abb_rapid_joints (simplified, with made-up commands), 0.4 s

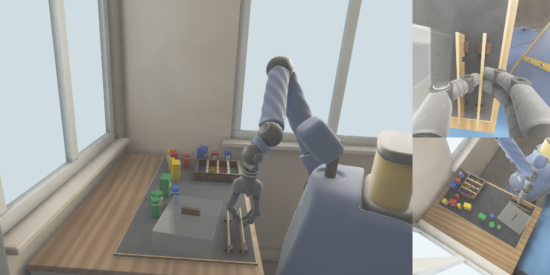R joints 150 7 -94 134 -45 38 25, 317 155 59, 6 3 -100, -88 -47 -7, 0, tips 0 -12 176, 15 11 178, -15 11 177. Torso joints 290. Base. Camera -16 1051 672, 47 -83 -30, -86 -50 4
MoveAbsJ [150.0,6.6,-93.6,134.0,-45.1,38.0,24.7], v10, fine, tool0;
g_MoveTo 0.1;
Set_thumb [0.0,-11.8,175.7];
Set_index [15.2,10.9,177.6];
Set_middle [-15.2,10.7,177.3];
Set_torso [290.5];
Set_base [0.0,0.0,0.0];

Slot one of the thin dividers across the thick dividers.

MoveAbsJ [153.4,12.0,-93.8,131.0,-47.5,46.4,26.2], v200, fine, tool0;
g_MoveTo 0.0;
Set_thumb [0.0,10.6,163.7];
Set_index [15.2,-8.4,168.9];
Set_middle [-15.2,-6.6,169.0];
Set_base [0.1,0.1,0.0];
